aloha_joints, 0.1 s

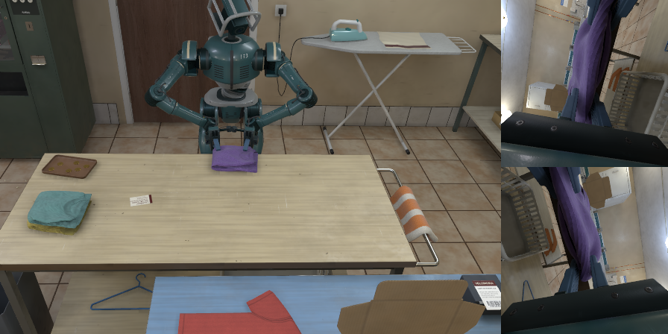R joints 77 28 -123 112 -27 -81 31, 521 -62 864, 97 21 -10, 10 -1 100, 21. L joints 77 28 -123 112 -27 -81 32, 522 64 863, 97 -21 -10, -10 -1 -99, 23. Torso joints 341. Base. Camera 2251 -14 2050, -80 5 -59, 4 100 3
[1.347, 0.496, -2.148, 1.947, -0.476, -1.406, 0.550, 0.21, 1.351, 0.492, -2.149, 1.949, -0.475, -1.410, 0.550, 0.19, 0.341, 0.000, 0.000, 0.000]

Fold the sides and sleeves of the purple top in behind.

[1.347, 0.495, -2.148, 1.946, -0.477, -1.406, 0.550, 0.14, 1.351, 0.492, -2.150, 1.949, -0.475, -1.409, 0.550, 0.13, 0.341, 0.000, 0.000, 0.000]
